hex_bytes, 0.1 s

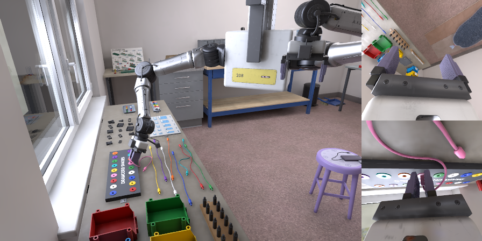R -259 595 993, -38 89 -26, 55 -1 -83, 15. L 367 152 706, 0 100 0, 87 0 -49, 94. Base. Camera 634, -1 37 93, 100 4 0

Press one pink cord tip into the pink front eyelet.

7FC8047FD800800800B99800800800800800800000800800800
